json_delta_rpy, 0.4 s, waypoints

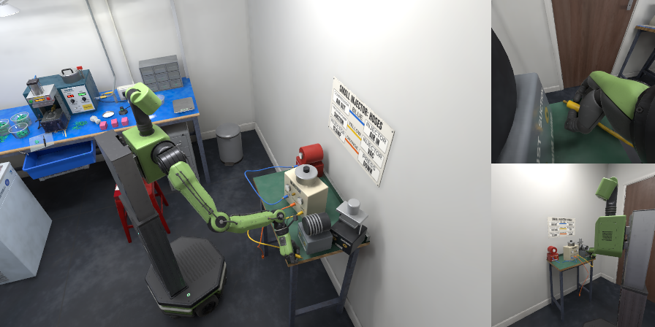R 369 -670 797, 35 -42 -84, -79 -61 -3, 9, tips 17 30 106, 18 63 107, 7 44 75, -10 40 66. Base. Camera -265 -1254 2131, 42 63 -65, 79 -60 -7

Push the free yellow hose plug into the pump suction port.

{"arm": {"position": {"x": -0.2, "y": -0.2, "z": -3.7}, "rotation": {"roll": 0.0, "pitch": -0.6, "yaw": 0.0}, "grip": 0.03, "thumb": {"thumb_x": 0.0, "thumb_y": 3.2, "thumb_z": 0.1}, "index": {"index_x": 0.1, "index_y": -6.4, "index_z": 0.2}, "middle": {"middle_x": 0.0, "middle_y": 0.1, "middle_z": 0.2}, "ring": {"ring_x": 0.2, "ring_y": 0.5, "ring_z": -0.1}}, "base": {"forward": -0.2, "left": 0.0, "turn_left": 0.0}}
